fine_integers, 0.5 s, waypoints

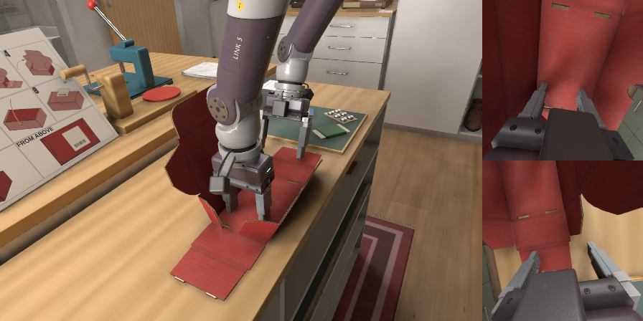R 493 -180 23, -1 36 -93, 100 2 0, 94. L 455 39 16, 1 -6 -100, -100 -1 -1, 59. Base. Camera 206 411 407, 48 -70 -53, -85 -52 -7
49326,-18006,2264,-19987,-20411,-3747,9394,45480,3894,1559,21988,-21872,767,5903,0,0,0

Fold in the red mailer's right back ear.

50135,-17299,2184,-19900,-20295,-3999,9394,45120,3898,717,21963,-21771,913,6042,-12,-4,-5
